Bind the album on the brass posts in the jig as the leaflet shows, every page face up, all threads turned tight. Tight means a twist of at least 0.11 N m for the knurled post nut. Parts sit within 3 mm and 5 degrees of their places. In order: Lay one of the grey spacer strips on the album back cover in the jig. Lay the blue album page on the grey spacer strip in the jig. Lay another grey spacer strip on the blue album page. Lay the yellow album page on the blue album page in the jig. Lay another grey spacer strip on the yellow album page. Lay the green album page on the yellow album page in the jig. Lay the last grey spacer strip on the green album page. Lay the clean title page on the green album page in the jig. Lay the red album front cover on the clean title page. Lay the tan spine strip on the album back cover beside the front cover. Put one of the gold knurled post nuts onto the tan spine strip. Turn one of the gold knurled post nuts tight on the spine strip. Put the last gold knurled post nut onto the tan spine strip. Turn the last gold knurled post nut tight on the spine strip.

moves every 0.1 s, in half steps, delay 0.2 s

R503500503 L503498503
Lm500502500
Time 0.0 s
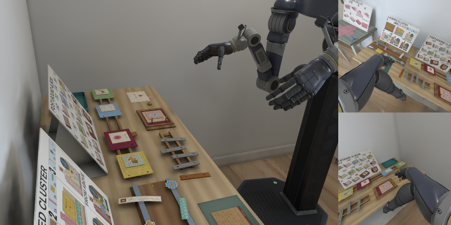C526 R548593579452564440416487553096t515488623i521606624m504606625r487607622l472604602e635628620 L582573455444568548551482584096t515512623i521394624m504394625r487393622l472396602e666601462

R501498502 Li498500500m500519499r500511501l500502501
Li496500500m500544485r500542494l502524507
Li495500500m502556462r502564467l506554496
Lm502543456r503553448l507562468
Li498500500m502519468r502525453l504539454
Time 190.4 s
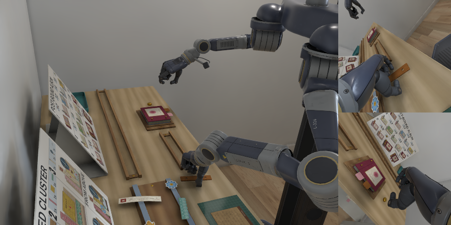C526 R503620578466593515421480442020t516523606i517572607m506544574r490540566l479539559e615571608 L530657454486599499513501401020t517478607i517429607m507457574r490460566l479461560e582586368

L502502499i501505500
Lt501498500i501505500
Lt501499500i501505500
Lt500498499i500505500
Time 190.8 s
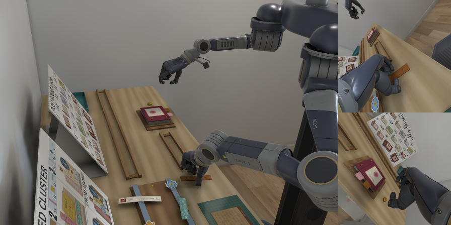C526 R503620578466593515421480442020t516523606i517572607m506544574r490540566l479539559e615571608 L530657454486599499513501401013t517473607i518434608m507457574r490460566l479461560e582586368

Lt500497500i500505501
L502504499t500496500i500505501
Lt500501500i500501500
Lt500498498i500502498m500500499r500500499l500500499
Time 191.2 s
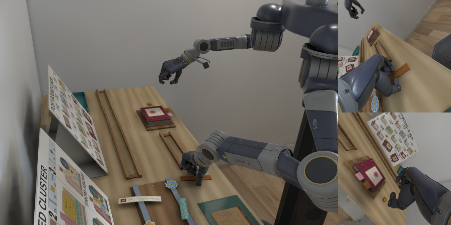C526 R503620578466593515421480442020t516523606i517572607m506544574r490540566l479539559e615571608 L530657454486599499513501401009t517472607i518438608m507457574r490460566l479461560e582586368

L502504496t501495497i501504497m500500497r500500497l500500497
hold
Li501506498m500500497r500500497l501500497
Lm500500497r500500497l501499498
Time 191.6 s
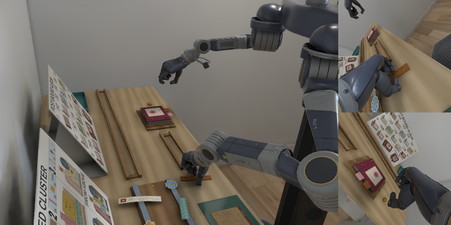C526 R503620578466593515421480442020t516523606i517572607m506544574r490540566l479539559e615571608 L530657454486599499513501401009t518470606i518437607m507457572r490460564l479461557e582586368

Lm500500497r500500497l501499498
Lm500500497r500500497l500500498
Lm500500497r500500497l500500498
hold
Lm500500497r500499497l500499498
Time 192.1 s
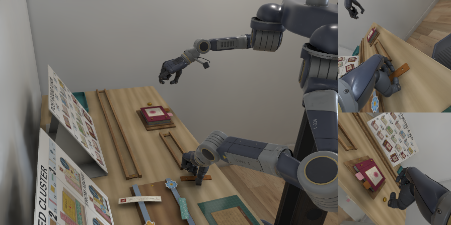C526 R503620578466593515421480442020t516523606i517572607m506544574r490540566l479539559e615571608 L530657454486599499513500401008t518470606i518437607m507457568r490460561l479460555e582586368

L502498499
L502492499
L503488500t499496498m500499498r499499499l500499498
L503484500
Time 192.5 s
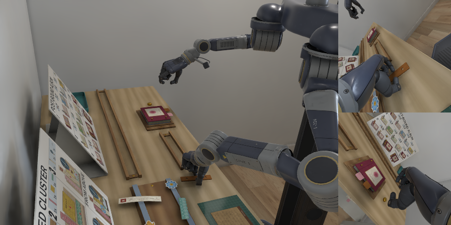C526 R503620578466593515421480442020t516523606i517572607m506544574r490540566l479539559e615571608 L530656454486599498513500401008t518470606i518437608m507456565r490459557l479459552e582586368

L500480500
L500470500m500499499r500498499
L501458502
L501450507
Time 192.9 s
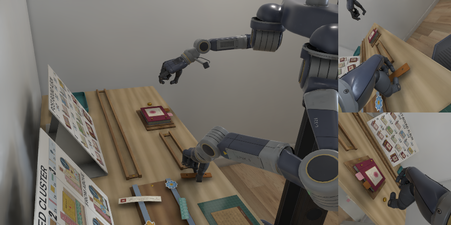C526 R503620578466593515421480442020t516523606i517572607m506544574r490540566l479539559e615571608 L529652454486599498513500401009t518470607i518437608m507455563r490458556l478458551e582584367

L495450518
L486464544499496498500
L475480572499494498500e421512540
L468492589500494497500e410520555
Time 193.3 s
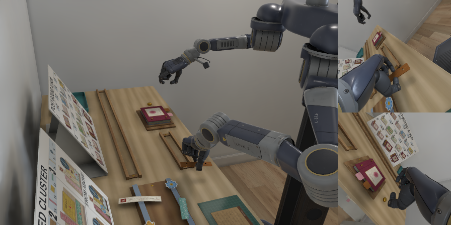C526 R503620578466593515421480442020t516523606i517572607m506544574r490540566l479539559e615571608 L528643457486599498514500401009t518470607i518438608m507455563r490457556l478458551e579582367

L467498596502494499500e415524566
L468500597502492499500e421524574
L467500596502492499500e427518580
L467500596500492500500e432514583
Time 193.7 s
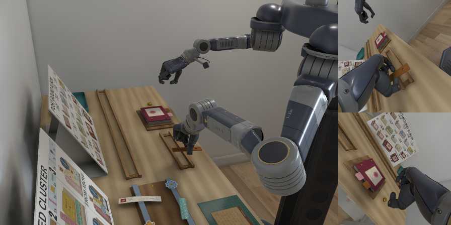C526 R503620578466593515421480442020t516523606i517572607m506544574r490540566l479539559e615571608 L521641476488599497519500402009t518470607i518438608m507455563r490457556l478458550e561585378

L467500596500494500500e437510586
L465500594502494499500e446506590
L462500594503492500500e453498592
L464500595501492502500e458494595
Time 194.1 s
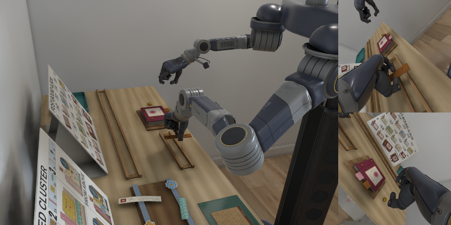C526 R503621578466593515421480442020t516523606i517572607m506544574r490540566l479539559e615571608 L513641498490599496524499403009t518470607i518438608m507455563r490457556l478458550e545588396

L465500594501492502500e465492594
L466500588503494500500e472490593
L468502581502494499500e481488588
L473506566
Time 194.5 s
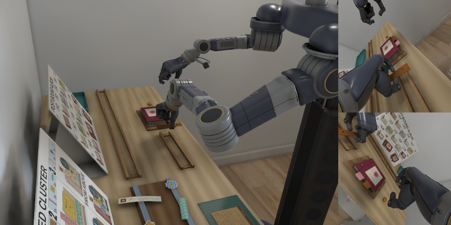C526 R503620578466593515421480442020t516523606i517572607m506544574r490540566l479539559e615571608 L505641521492600496530499405009t518470607i518438608m507455563r490457556l478458550e534586422

L478510551501496502500
L483510539
L488510529
L493504514
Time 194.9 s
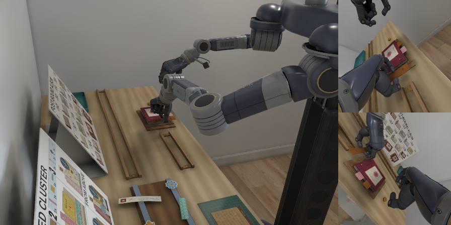C526 R503620578466593515421480442020t516523606i517572607m506544574r490540566l479539559e615571608 L500644534493600496533499406009t518470607i518438608m507455563r490457556l478458550e533585436

hold
hold
hold
hold
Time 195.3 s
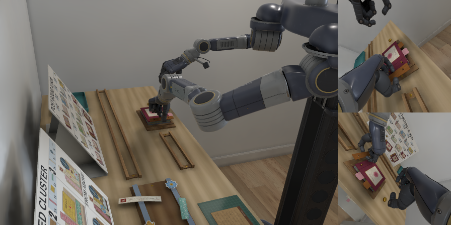C526 R503620578466593515421480442020t516523606i517572607m506544574r490540566l479539559e615571608 L499644536492600497533499406009t518470607i518438608m507455563r490457556l478458550e533585439

hold
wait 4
L499498511501500502500
L493496525
L489494533503500503500
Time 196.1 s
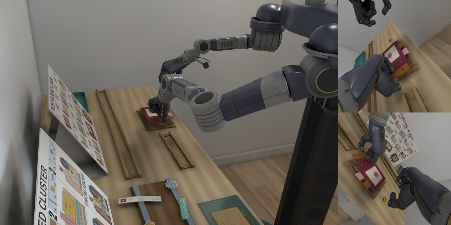C526 R503620578466593515421480442020t516523606i517572607m506544574r490540566l479539559e615571608 L498644536492600497533499406009t518470607i518438608m507455563r490457556l478458550e533585438

L491494535504500502500
L494502521
L498508507501500502500
L502508499
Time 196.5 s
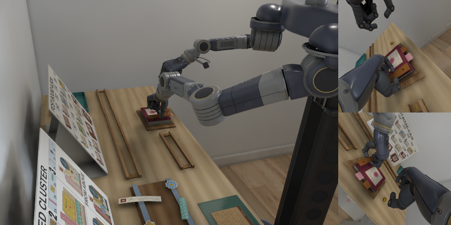C526 R503620579466593515421480442020t516523606i517572607m506544574r490540566l479539559e615571608 L496644544491600498533501405009t518470607i518438608m507455563r490457556l478458550e534584445

hold
hold
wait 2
Lt499497498i501505498
L503498500503500500500t499498498
